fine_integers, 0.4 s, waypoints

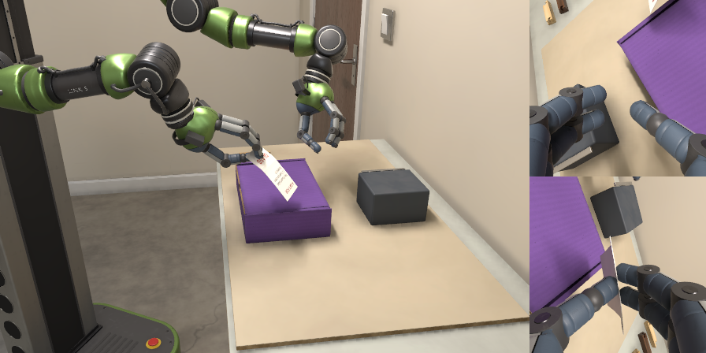R 605 -35 1049, 75 46 -47, 51 4 86, 0, tips 0 -7 145, 12 6 146, -12 7 147. L 689 147 1015, 42 -64 -64, -84 -1 -54, 20, tips 0 19 146, 12 -18 147, -12 -18 146. Base. Camera 962 -799 1389, -36 83 -42, 92 39 -2
60481,-3493,104860,14110,19459,13256,0,0,-693,14481,1152,615,14590,-1151,689,14703,68932,14749,101532,17514,-21423,12821,2013,0,1923,14552,1151,-1808,14656,-1151,-1793,14645,0,0,0

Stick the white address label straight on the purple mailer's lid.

60005,6323,103567,10425,23462,15069,0,0,-190,14279,1151,-43,14302,-1151,158,14475,67963,15131,99752,17659,-21019,12132,1988,0,1880,14566,1151,-1801,14645,-1152,-1825,14655,13,15,-2
